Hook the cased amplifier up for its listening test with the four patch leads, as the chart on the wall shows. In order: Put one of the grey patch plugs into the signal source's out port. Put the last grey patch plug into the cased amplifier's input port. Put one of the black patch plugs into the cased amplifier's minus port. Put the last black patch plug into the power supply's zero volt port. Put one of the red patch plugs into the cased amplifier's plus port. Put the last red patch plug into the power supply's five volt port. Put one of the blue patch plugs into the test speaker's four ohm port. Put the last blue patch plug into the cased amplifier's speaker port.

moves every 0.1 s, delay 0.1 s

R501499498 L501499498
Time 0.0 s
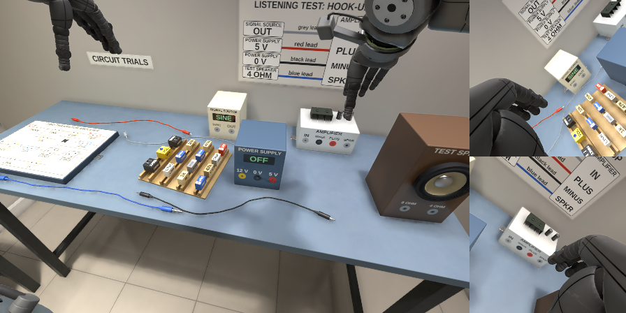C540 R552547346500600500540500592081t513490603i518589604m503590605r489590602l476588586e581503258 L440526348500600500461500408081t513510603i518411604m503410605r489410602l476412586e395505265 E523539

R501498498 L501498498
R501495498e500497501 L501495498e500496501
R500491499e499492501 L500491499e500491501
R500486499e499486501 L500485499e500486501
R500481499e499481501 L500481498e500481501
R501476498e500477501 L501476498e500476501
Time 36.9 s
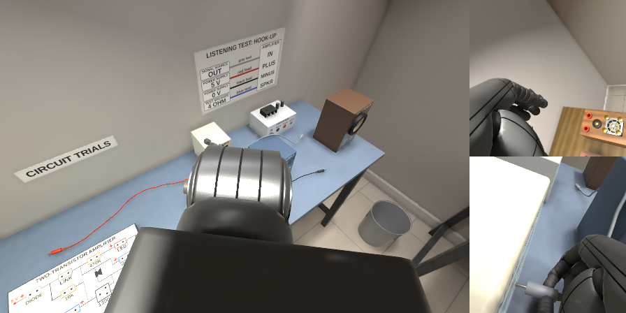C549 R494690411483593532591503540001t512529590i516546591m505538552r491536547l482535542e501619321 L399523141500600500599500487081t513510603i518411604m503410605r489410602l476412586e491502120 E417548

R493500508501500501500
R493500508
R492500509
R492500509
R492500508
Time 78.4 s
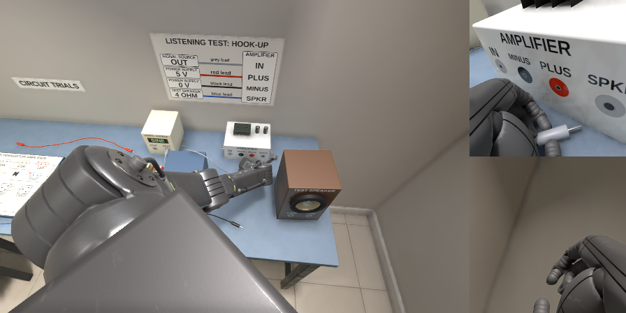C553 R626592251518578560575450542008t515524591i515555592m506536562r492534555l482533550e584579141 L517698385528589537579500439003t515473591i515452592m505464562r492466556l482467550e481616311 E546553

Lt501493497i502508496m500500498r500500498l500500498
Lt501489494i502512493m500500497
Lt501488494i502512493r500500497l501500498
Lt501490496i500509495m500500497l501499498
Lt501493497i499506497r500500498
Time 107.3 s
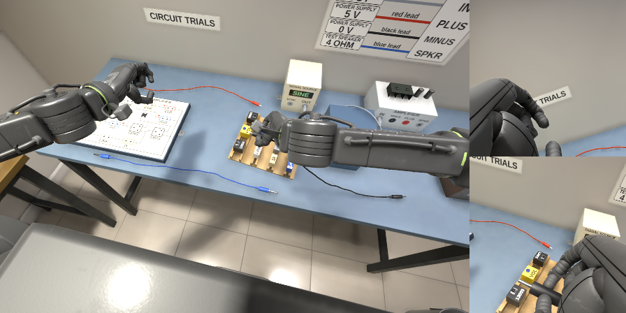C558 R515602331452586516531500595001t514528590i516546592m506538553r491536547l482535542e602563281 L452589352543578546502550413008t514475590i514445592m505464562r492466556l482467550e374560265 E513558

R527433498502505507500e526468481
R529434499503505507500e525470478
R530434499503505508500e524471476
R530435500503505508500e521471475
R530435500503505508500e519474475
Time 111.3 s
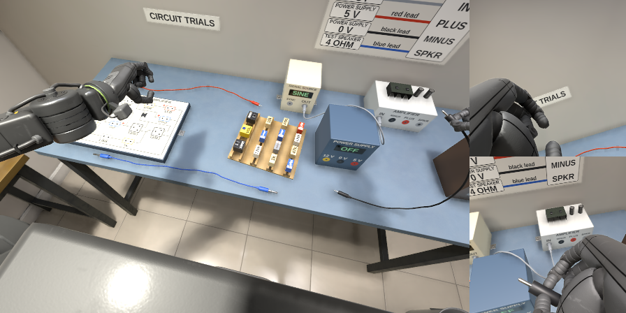C558 R606587323439575526564526572001t515528590i516546592m506538553r491536547l482535542e628550219 L452589352543578546502550413008t514475590i514445592m505464562r492466556l482467550e374560265 E513558

hold
hold
hold
hold
hold
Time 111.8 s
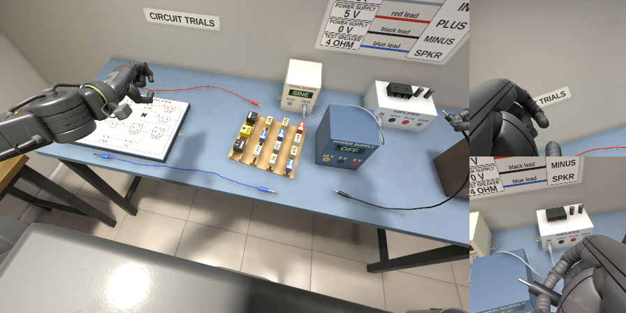C558 R606587323439575526564526572001t515528590i516546592m506538553r491536547l482535542e628550219 L452589352543578546502550413008t514475590i514445592m505464562r492466556l482467550e374560265 E513558

B503498500
B512493500
B525486500
B537479500
B545474500
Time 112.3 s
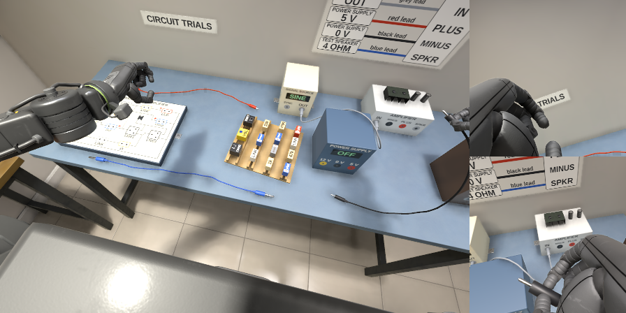C558 R607586323440575527564525572001t515528590i516546592m506538553r491536547l482535542e629550221 L453589353543577546502550414008t514475590i514445592m505464562r492466556l482467550e376560268 E513558

B548472501
B546473501
B540477500
B529483500
B515491500
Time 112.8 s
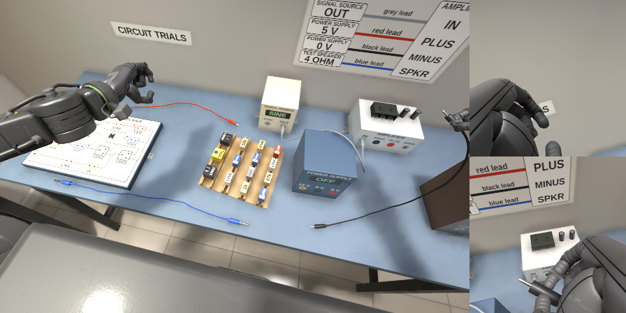C559 R606587322439575526564527572001t515528590i516546592m506538553r491536547l482535542e626550217 L452589351543578546501550413008t514475590i514445592m505464562r492466556l482467550e372560263 E513558

hold
hold
hold
hold
hold
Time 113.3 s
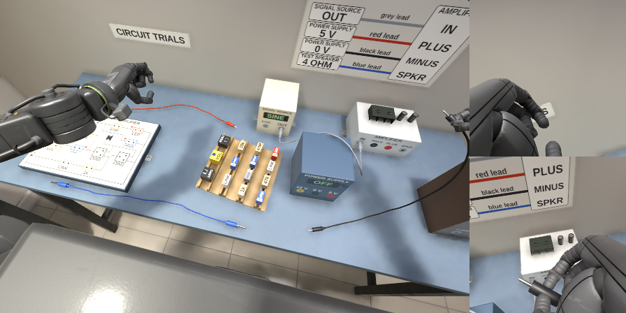C558 R606586323440575527564526572001t515528590i516546592m506538553r491536547l482535542e628550219 L452589352543578546502550414008t514475590i514445592m505464562r492466556l482467550e375560266 E513558

hold
hold
hold
hold
hold
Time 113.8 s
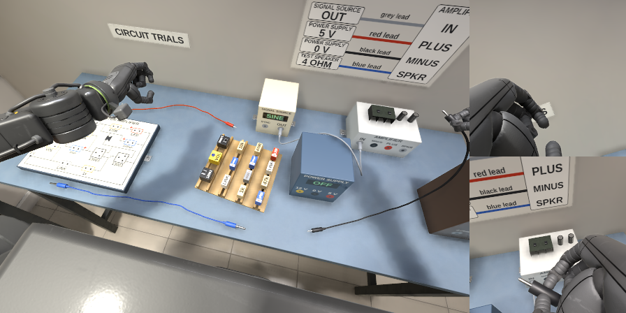C558 R606586323439575526564526572001t515528590i516546592m506538553r491536547l482535542e628550219 L452589352543578546502550413008t514475590i514445592m505464562r492466556l482467550e374560266 E513558

hold
hold
hold
Rt501510495i502489492
E492499
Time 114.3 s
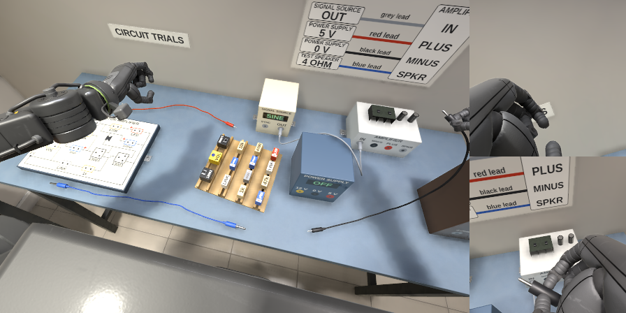C558 R606587323439575526564526572001t515528590i516546592m506538553r491536547l482535542e628550218 L452589352543578546502550413008t514475590i514445592m505464562r492466556l482467550e374560265 E513558

E470499
E437499
E404499
E382499
E375498
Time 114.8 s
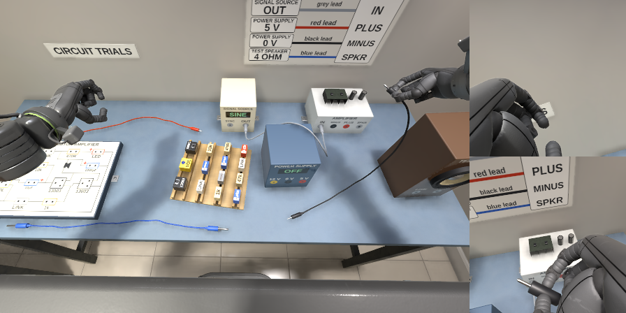C558 R577587349435575509542526587001t515528590i517546592m506538553r491536547l482535542e627550254 L421589335529578556525550417008t514475590i514445592m505464562r492466556l482467550e370560230 E497558

E386498
E413499
hold
hold
hold
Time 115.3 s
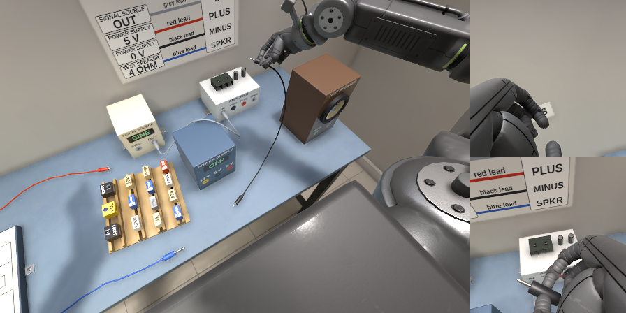C558 R512587372438575476495526596001t515528590i517546592m506538553r491536547l482535542e600550313 L382589285498578563562550439008t514475590i514445592m505464562r492466556l482467550e387560168 E468557

hold
hold
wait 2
R500504500499502500500
R500510500498504499500
R499520501497508498500
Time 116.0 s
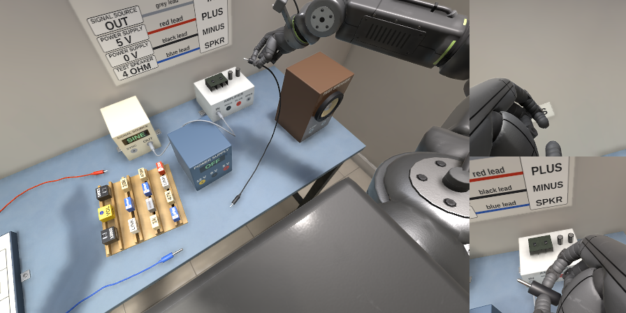C558 R511587372438575476495527596001t515528590i517546592m506538553r491536547l482535542e600550314 L381589284498578563562550440008t514475590i514445592m505464562r492466556l482467550e387560167 E468557

R499529502496512497500
R498539504494516497500
R498547505493520496500
R498554506492522495500
R498557506491524495500
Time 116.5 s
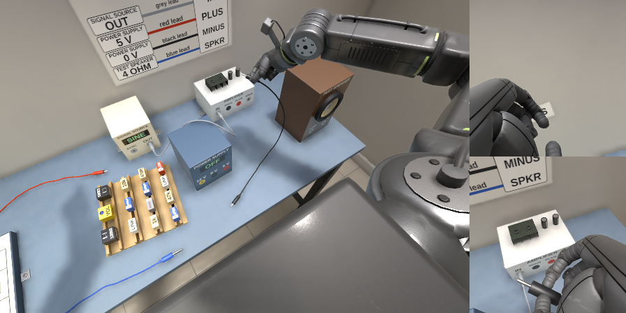C558 R510605375437576484519535592001t515528590i517546592m506538553r491536547l482535542e596554318 L381589284498578563562550440008t514475590i514445592m505464562r492466556l482467550e387560167 E468557

R497558506491524495500t502511496
R497558507491524495500
R497559506491524494500
R497559506491524494500e469523518
R496557506492524495500
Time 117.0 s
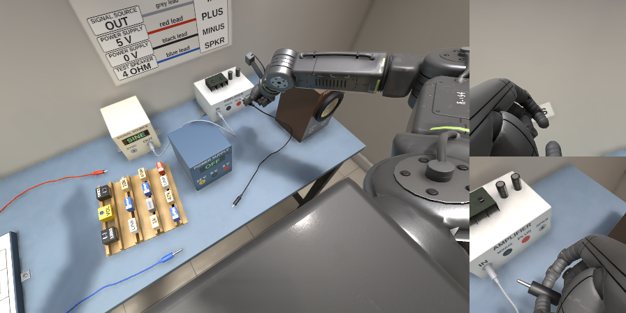C558 R509630378439579494551544573001t515528591i517546592m506538553r491536547l482535542e585564325 L381589284498578563562550440008t514475590i514445592m505464562r492466556l482467550e387560167 E468557

R497555506492523495500
R497548505493521495500
R498540504494517496500
R499530503496513497500
R499521502497509498500
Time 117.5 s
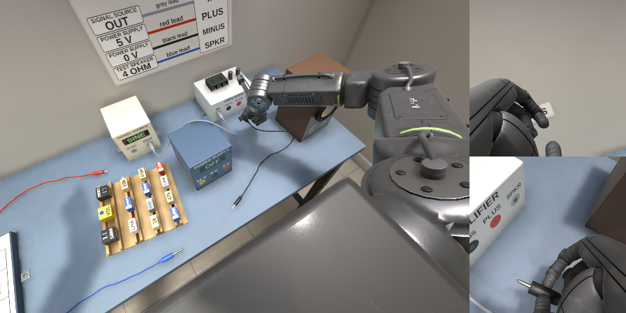C558 R508649381444583502571547553001t515528591i517546592m506538553r491536547l482535542e575571329 L381589284498578563562550440008t514475590i514445592m505464562r492466556l482467550e388560167 E468557

R500512500
hold
hold
Rt503511495
hold
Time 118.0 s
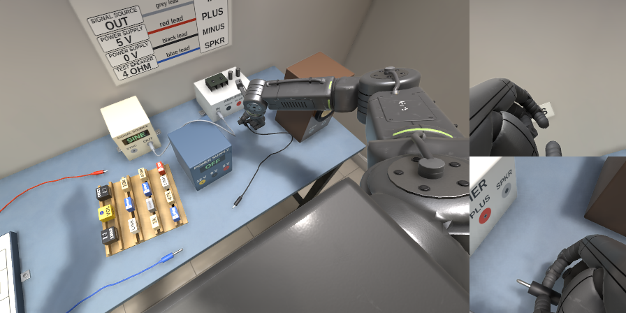C558 R507653381445583504575547547001t515528591i517546592m506538553r491536547l482535542e571575330 L381589284498578563562550440008t514475590i514445592m505464562r492466556l482467550e388560167 E468557

hold
hold
hold
hold
R497502505500501500500
R493504512501502500500
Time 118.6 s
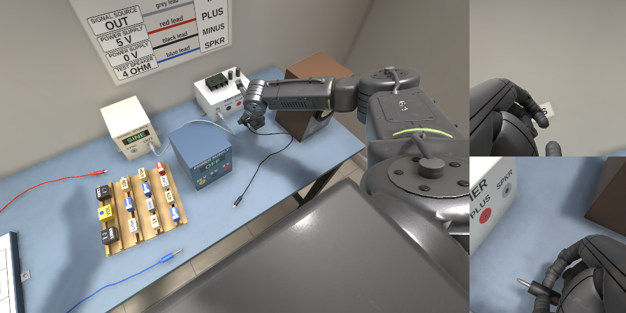C558 R507653381445583504574547547001t516528591i517546592m506538553r491536547l482535542e571575330 L381589284498578563562550440008t514475590i514445592m505464562r492466556l482467550e388560167 E468557

R487508521501503500500
R483510526502504501500
R483510525
R487508520502503501500e472507506
R492505512
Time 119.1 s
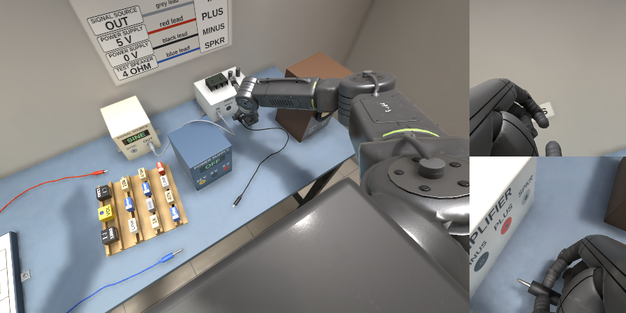C558 R502657389445583507576547545001t516528591i517546592m506538553r491536547l482535542e562578332 L381589284498578563562550440008t514475590i514445592m505464562r492466556l482467550e388560167 E468557

hold
hold
hold
hold
hold
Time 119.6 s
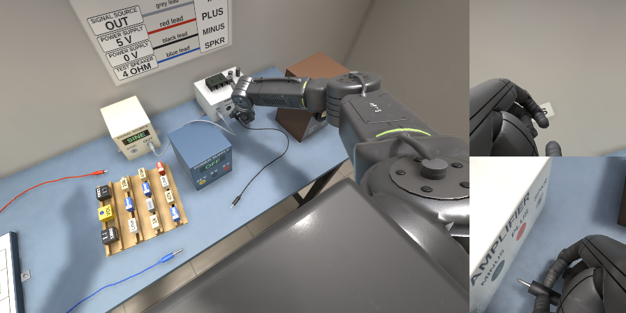C558 R500658393444583508576547544001t516528591i517546592m506538553r491536547l482535542e558579333 L381589284498578563562550440008t514475590i514445592m505464562r492466556l482467550e388560167 E468557

hold
hold
R500499502
R498499504500499500500
R496499508
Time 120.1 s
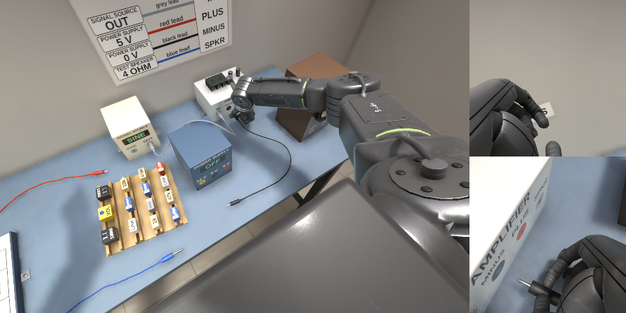C558 R500658393444583508576547544001t516528591i517546592m506538553r491536547l482535542e557579333 L381589284498578563562550440008t514475590i514445592m505464562r492466556l482467550e388560167 E468557

R494499510500499500500
R494499510500499500500
R495499508
R497499505
R498499503
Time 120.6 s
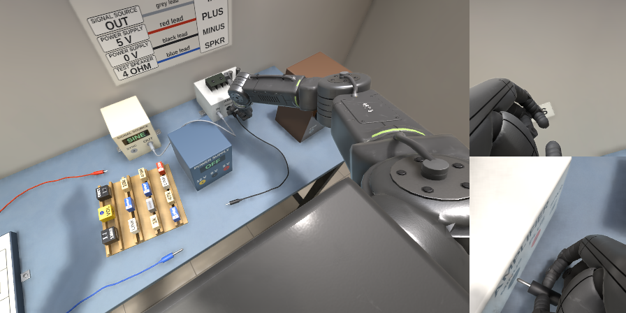C558 R498658397444583507576547545001t516528591i517546592m506538553r491536547l482535542e553580333 L381589284498578563562550440008t514475590i514445592m505464562r492466556l482467550e388560167 E468557

hold
hold
hold
hold
Rt503513493i501488491
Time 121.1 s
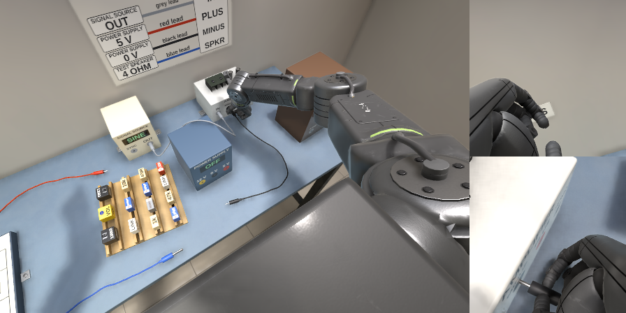C558 R497658398444583507576547545001t516528591i517546592m506538553r491536547l482535542e552580334 L381589284498578563562550440008t514475590i514445592m505464562r492466556l482467550e388560167 E468557

Rt504518490i503484488
R500499500
R499499501t504519490i504483488
R498499504i504484488
R497499506
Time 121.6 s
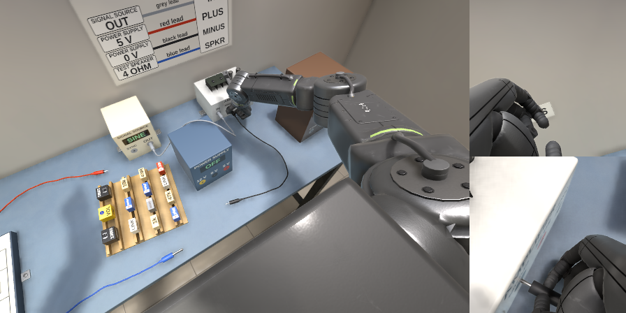C558 R497658398444583507576547545001t516528590i516546592m506538553r491536547l482535542e552580334 L381589284498578563562550440008t514475590i514445592m505464562r492466556l482467550e388560167 E468557

R495499507i504483488
R495500507
R494499508
R493499508
R493499508
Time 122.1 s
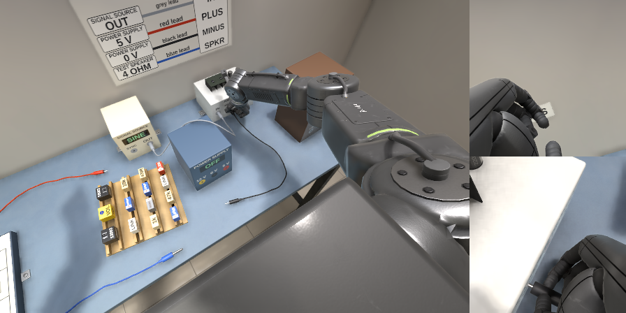C558 R495658400444583507576547545001t514529590i515546592m506538553r491536547l482535542e548581334 L381589284498578563562550440008t514475590i514445592m505464562r492466556l482467550e387560168 E468557

R495499506
R495499506t503518489
hold
hold
hold
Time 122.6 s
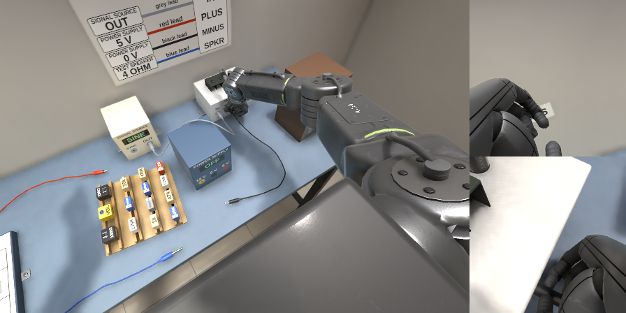C558 R494658402444583508576547545001t512529590i515547592m506538553r491536547l482535542e544581335 L381589284498578563562550440008t514475590i514445592m505464562r492466556l482467550e387560168 E468557

hold
R498499501t502509496i502490495
R500499498t501500500i500499500
Rt500499500i500501500
R499500497t501498500i500501500
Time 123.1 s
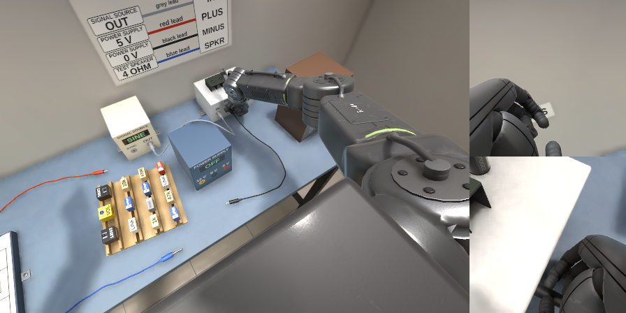C558 R495658401444583508576547545002t511528590i515548593m506538553r491536547l482535542e546581334 L381589284498578563562550440008t514475590i514445592m505464562r492466556l482467550e387560168 E468557

Rt501498500i500501500
Rt501497501i500502500
Rt500495501i499506499m500499503r500500502l500499503
R501499498t501497500i499506498m500499506r500499503l500499502
R504494497t502500500m500499506r500498506l501498505
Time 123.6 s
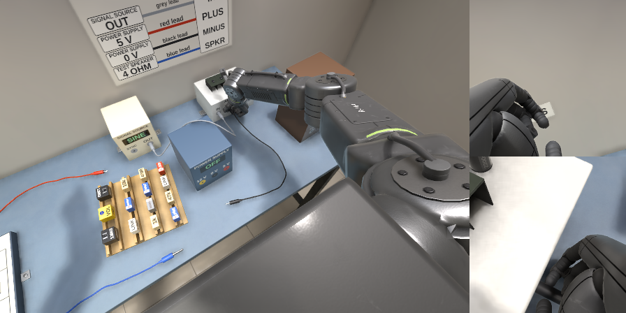C558 R494658401444583508576547545009t512524591i515553592m506537555r491536548l482535544e547581334 L381589284498578563562550440008t514475590i514445592m505464562r492466556l482467550e388560167 E468557

R509488495t502501500i500501500m500500505l500499502
R514479492m499500504r500500503l501498503
R518473490i500499500r500500502l501499502
R518473490i500499500r500500502e529483501
R515477491l500500501
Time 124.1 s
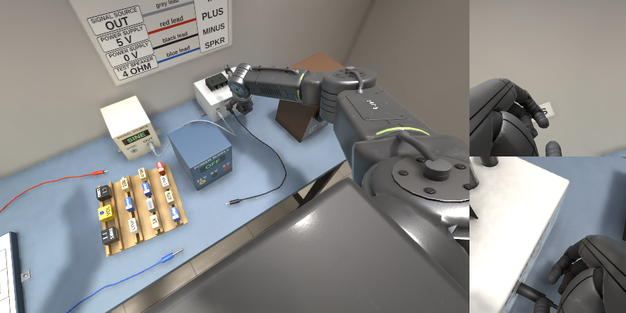C558 R500650398444583508576547545009t514524590i514555591m505536562r492534554l483532548e557576334 L381589284498578563562550440008t514475590i514445592m505464562r492466556l482467550e388560167 E468557

R509486494r500500501l500500501
Rr500500501
hold
Rl500501501
hold
hold
